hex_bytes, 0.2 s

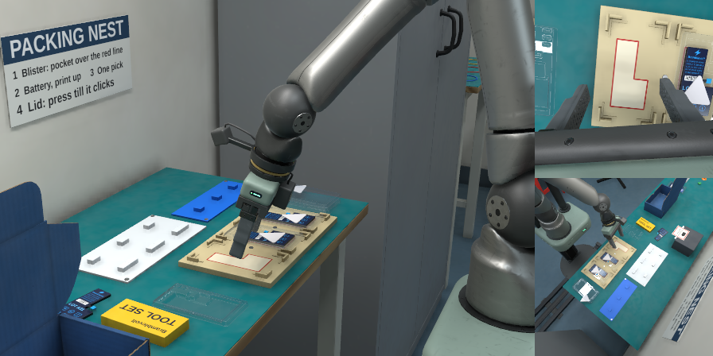R -30 468 1028, -29 95 14, 25 -6 97, 80. Camera 527, 0 34 94, 100 -1 0

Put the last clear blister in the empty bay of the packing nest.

8615B68257DC9158EE45F
